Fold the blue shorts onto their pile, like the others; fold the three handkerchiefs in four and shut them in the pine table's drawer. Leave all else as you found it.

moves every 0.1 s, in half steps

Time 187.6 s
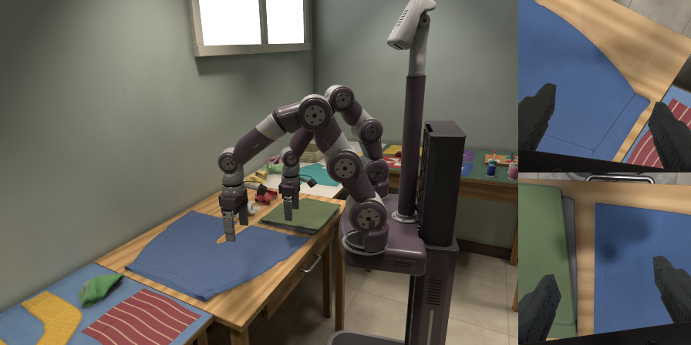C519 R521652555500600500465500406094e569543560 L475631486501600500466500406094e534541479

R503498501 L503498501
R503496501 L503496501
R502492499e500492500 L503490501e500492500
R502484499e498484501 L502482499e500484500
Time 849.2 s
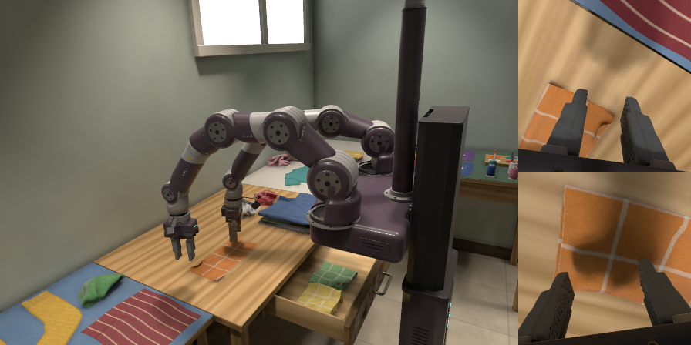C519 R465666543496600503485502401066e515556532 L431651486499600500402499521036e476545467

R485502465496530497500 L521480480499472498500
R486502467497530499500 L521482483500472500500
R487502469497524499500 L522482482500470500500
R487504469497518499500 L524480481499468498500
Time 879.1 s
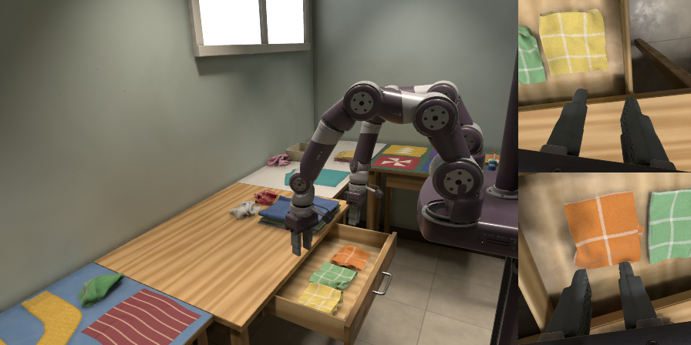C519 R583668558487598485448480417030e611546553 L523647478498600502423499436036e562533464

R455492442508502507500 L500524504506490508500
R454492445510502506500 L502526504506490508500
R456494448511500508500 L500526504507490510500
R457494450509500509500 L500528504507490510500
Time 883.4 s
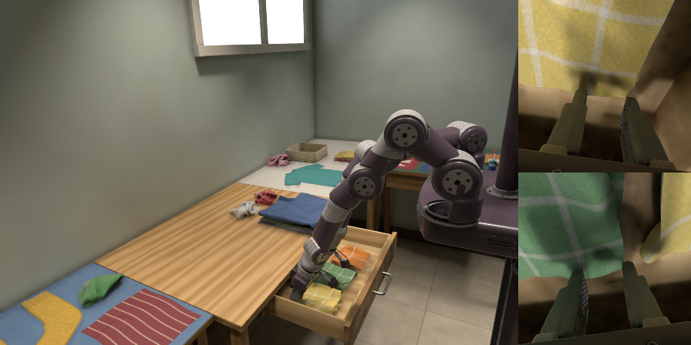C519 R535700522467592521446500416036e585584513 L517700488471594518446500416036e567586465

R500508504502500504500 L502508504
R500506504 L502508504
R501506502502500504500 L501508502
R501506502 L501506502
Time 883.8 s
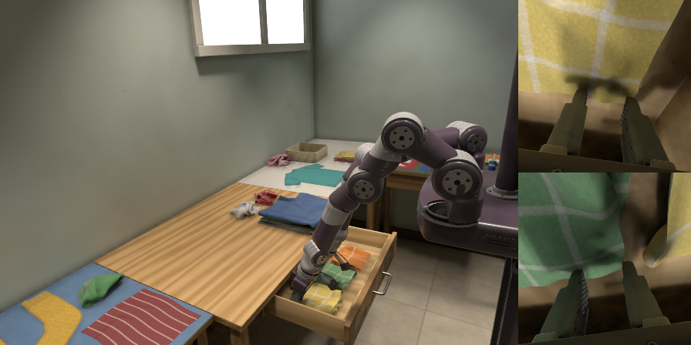C519 R535702523465591522446500416036e585586513 L517703488471594518446500416036e566588465

R502506504 L501504502
R502504504501500502500 L503504501
R502502504 L501502502
hold
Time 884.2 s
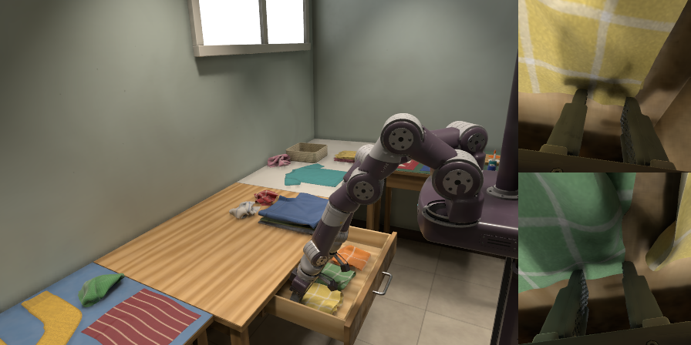C519 R534703523465591523446500416036e585588514 L516703489471594518446500416036e566589465

L503502501
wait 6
R500500500500500500492 L503502501500500500492
hold
hold
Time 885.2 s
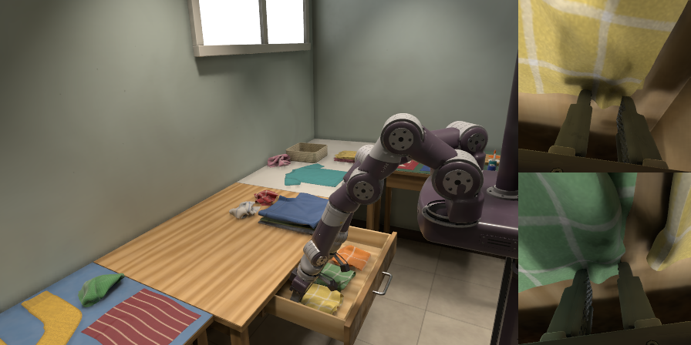C519 R534703523465591523446500416028e585588514 L516703489471594518446500416028e566589465

R503500501
R503500501498500501494 L503502501500500500495
hold
hold
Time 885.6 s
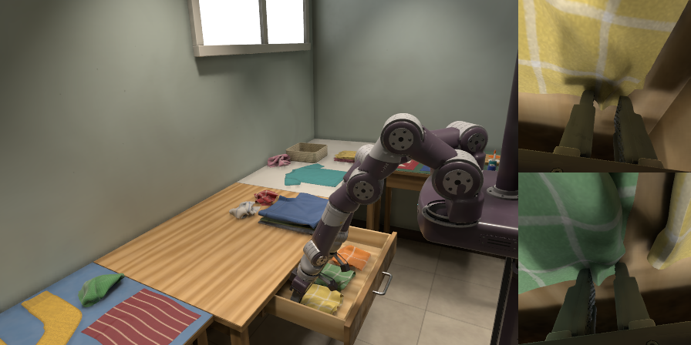C519 R534703523464591522446500416023e585588514 L516703489471594518446500416023e566589465

R502500499500500500496 L503502501500500500495
hold
R500500500501500502497
hold
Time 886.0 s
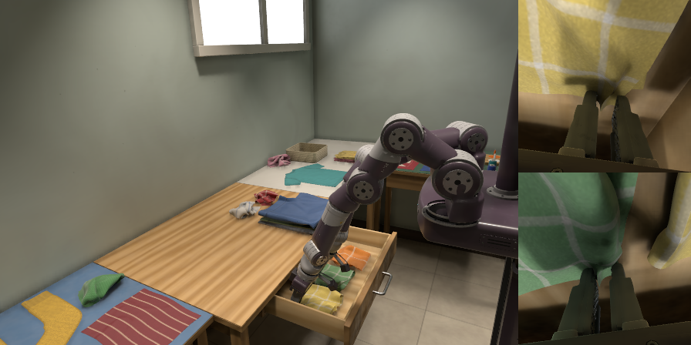C519 R534703523464591523446500416016e585588514 L516703489471594518446500416018e566589465

R503500501
R503500501500500500496 L503502501500500500494
hold
hold
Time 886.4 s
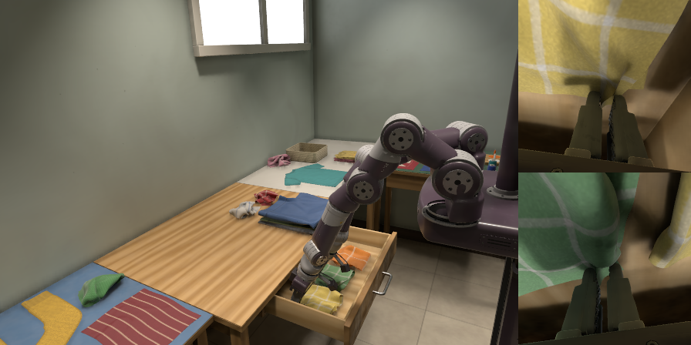C519 R534703523464590523446500416012e585588513 L516703489471594518446500416012e566589465

R503500501500500500488 L502502499500500500494
L502502499500500500494
hold
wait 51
R504498500 L504498498
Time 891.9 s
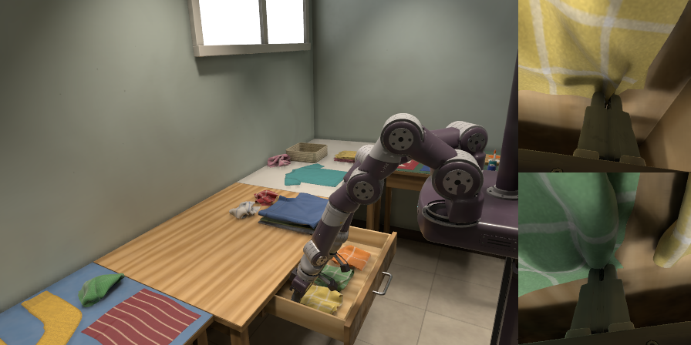C519 R534703523464590523446500416002e585588513 L516703489471594518446500416004e566589465

R506494499 L505494497
R507488496499500498500 L505488497500500500495
R509484496 L508484498
R509482496 L510482497
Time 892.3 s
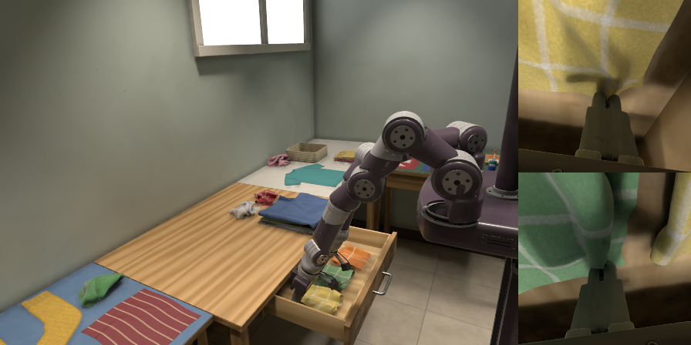C519 R535702523465591523446500416002e585585513 L517702488471594518446500416002e567587465

R510482497 L509482496
R510482497 L509482496
R510482497499500498500 L509482496
R508484498 L507484496
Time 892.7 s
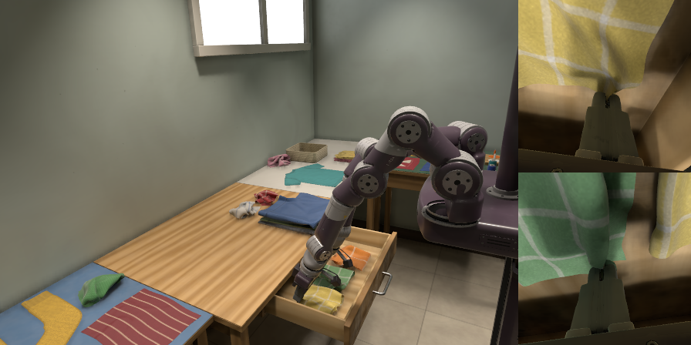C519 R537698522465591523446500416002e585581512 L519698487471594518446500416002e569584464

R508488498 L505486497
R508490498 L506490499
L504492500
R504496500
